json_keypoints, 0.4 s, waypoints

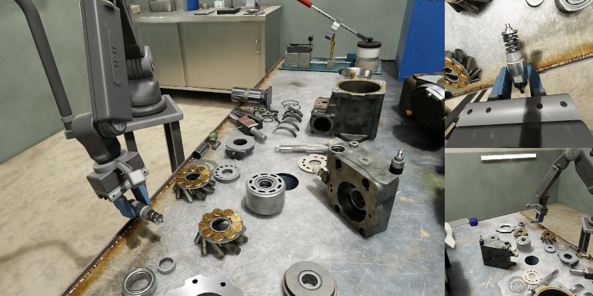R 380 -99 74, 15 20 -97, 53 -84 -9, 31. Camera 926 -94 490, -82 29 -50, 37 92 -7
{"arm": {"points": [361.4, -122.9, 190.5, 366.0, -77.7, 76.5, 393.2, -121.1, 72.0]}}

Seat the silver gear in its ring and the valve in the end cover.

{"arm": {"points": [383.3, -113.8, 253.5, 380.5, -60.4, 145.6, 384.2, -79.0, 138.3]}}
